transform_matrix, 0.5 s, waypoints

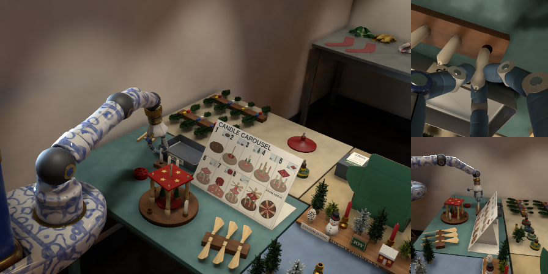R 700 175 831, 15 -12 -98, 16 98 -10, 7, tips 0 -14 146, 11 6 146, -8 4 146. Base. Camera -565 -992 1937, 69 51 -51, 63 -77 9
matrix: -0.975 0.163 0.150 0.700 0.145 0.982 -0.123 0.175 -0.167 -0.098 -0.981 0.831; gripper: 0.007; thumb: 0.000 -0.014 0.146; index: 0.011 0.006 0.146; middle: -0.008 0.004 0.146
base: 0.000 0.000 0.000

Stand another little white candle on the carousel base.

matrix: -0.903 0.417 0.104 0.658 0.401 0.905 -0.141 0.150 -0.153 -0.086 -0.985 0.874; gripper: 0.010; thumb: 0.000 0.005 0.135; index: -0.013 -0.008 0.128; middle: 0.017 -0.010 0.126
